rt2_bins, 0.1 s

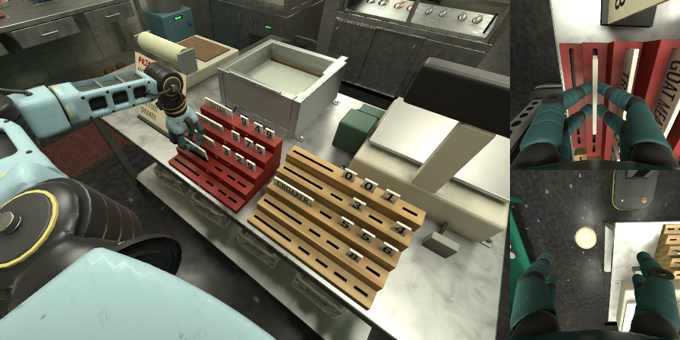R 375 -424 340, 0 0 -100, 0 100 0, 112, tips 19 -66 131, 19 66 131, -19 66 131, -19 -66 131. L 392 531 106, 12 3 -99, 99 1 12, 0, tips 19 8 130, 19 -9 131, -19 -9 131, -19 8 131. Base. Head 39 50. Camera 112 49 600, 50 40 -77, 63 -78 0

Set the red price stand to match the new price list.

0 128 128 128 128 128 128 0 128 128 128 128 128 128 128 128 128 128 128 128 128 128 127 129 129 128 254 128 128 128 128 128 128 128 128 128 128 128 128 128 128 128 128 128
